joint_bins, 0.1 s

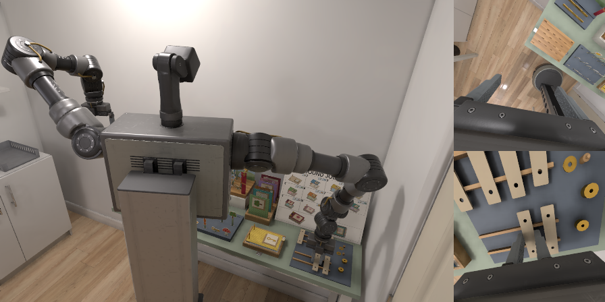R joints 41 79 -109 99 -24 -16 -60, 211 -561 825, 0 0 -100, -33 -94 0, 21. L joints -24 133 24 117 -65 31 142, 425 436 1292, 0 0 -100, 0 -100 0, 110. Torso joints 917. Base. Camera -719 -216 1797, 89 6 -45, 8 -100 3

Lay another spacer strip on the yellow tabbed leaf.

128 128 128 128 128 128 128 36 128 128 128 128 128 128 128 255 128 128 128 128
